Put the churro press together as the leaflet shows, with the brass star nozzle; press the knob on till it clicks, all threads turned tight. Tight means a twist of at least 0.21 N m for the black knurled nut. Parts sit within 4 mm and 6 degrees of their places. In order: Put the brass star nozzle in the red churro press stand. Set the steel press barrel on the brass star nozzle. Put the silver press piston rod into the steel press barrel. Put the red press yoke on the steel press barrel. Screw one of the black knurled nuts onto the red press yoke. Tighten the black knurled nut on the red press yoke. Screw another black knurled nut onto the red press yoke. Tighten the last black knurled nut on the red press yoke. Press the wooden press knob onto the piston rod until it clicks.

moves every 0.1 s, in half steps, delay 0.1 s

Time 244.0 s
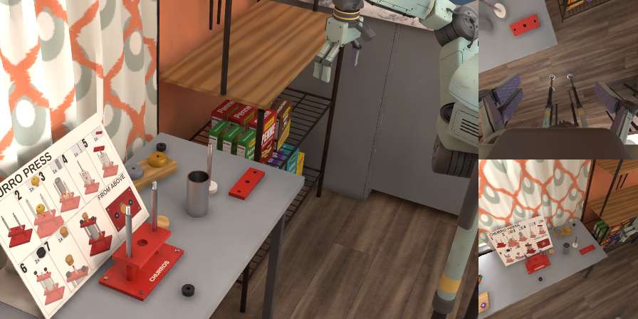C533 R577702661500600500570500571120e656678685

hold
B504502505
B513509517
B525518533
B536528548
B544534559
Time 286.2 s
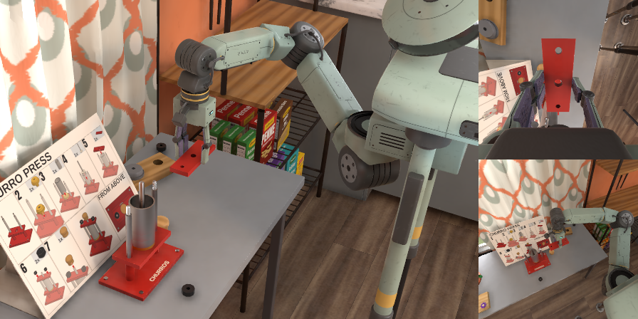C533 R486731601501600501590500457048e551687665

R440452414e414494431
R440458416500502502500
R440460414
R438464414
R441480418
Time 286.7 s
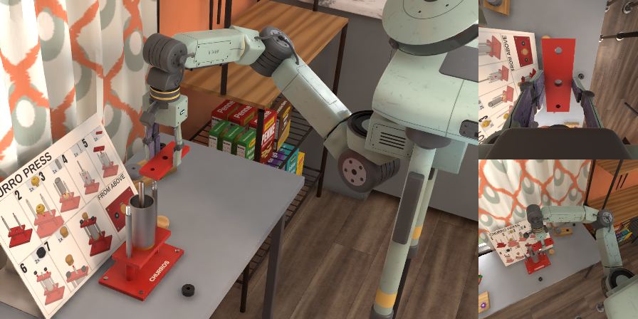C533 R471719579501600500590499456048e530684646

R447494425
R462514447
R479528473
R493524493
hold
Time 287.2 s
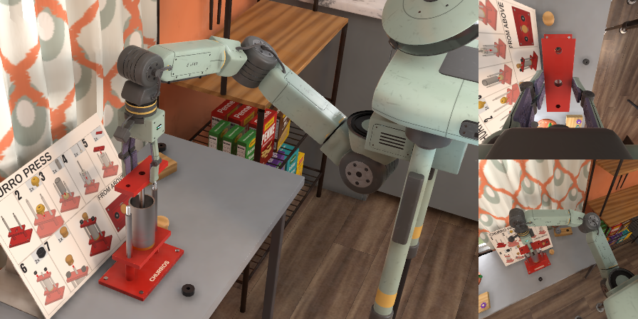C533 R461721566500600500590500456048e520684630

hold
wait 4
R500502500500498500500
R500506500
R500510500500498500500
R500510500
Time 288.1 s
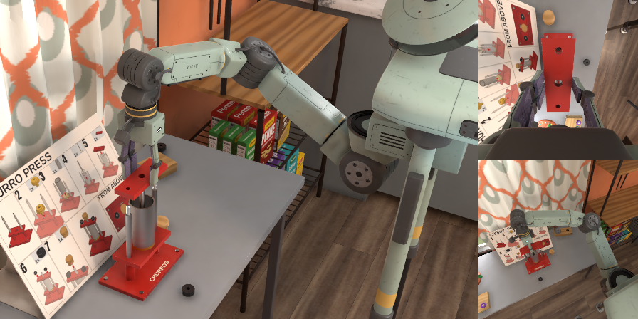C533 R461723566500600500590500457048e520685631

R500510500
R500510500
R500510500
R500510500
R500510500
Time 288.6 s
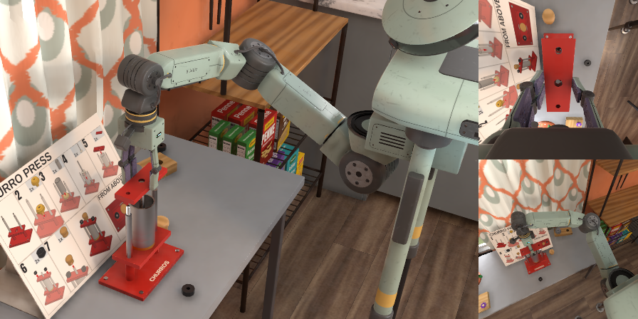C533 R461726566500600500590500457048e519686631

R500510500
R500510500
R500510500
R500510500
R500510500
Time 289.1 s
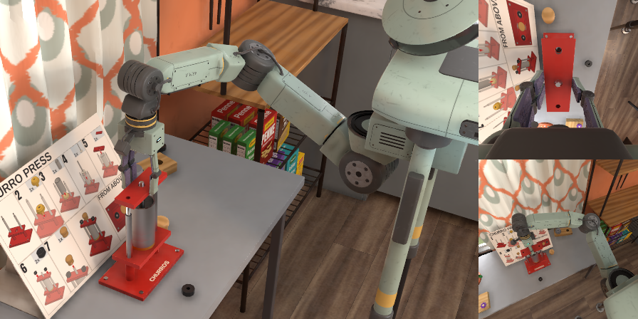C533 R461729566500600500590500457048e519687632

R502510500
R502510500
R500510500
R500510500
R500510500
